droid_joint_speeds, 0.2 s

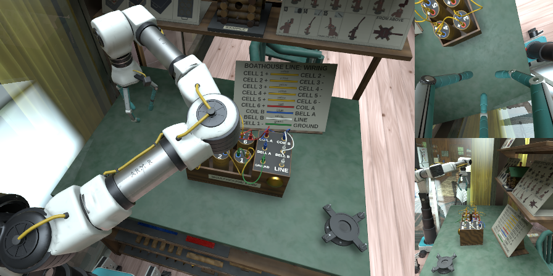R joints 111 51 -96 100 -77 97 103, 489 -200 343, 4 0 -100, -58 81 -3, 52, tips 0 -33 200, 29 17 200, -28 16 199. Torso joints 455. Base. Camera -84 -555 992, 60 14 -78, 19 -98 -3

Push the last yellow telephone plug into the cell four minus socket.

[0.00, 0.00, 0.00, 0.01, 0.00, 0.00, 0.01, 0.70, 0.000, 0.000, 0.000, 0.000, 0.000, 0.000, 0.000, 0.000, 0.000, 0.000, 0.000, 0.000, 0.00]
